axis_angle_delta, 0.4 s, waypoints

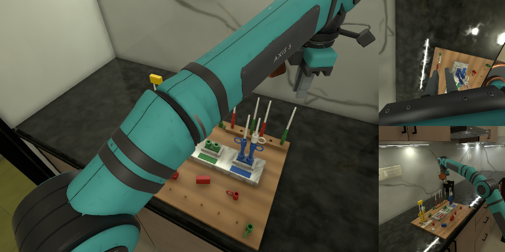R 763 -532 246, -1 -3 -100, -98 -18 2, 16. Camera 286 -381 587, 66 19 -72, 22 -97 -6

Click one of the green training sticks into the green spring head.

position: 0.6 -0.9 -8.9; rotation: 0.58 -0.21 0.78 2.9
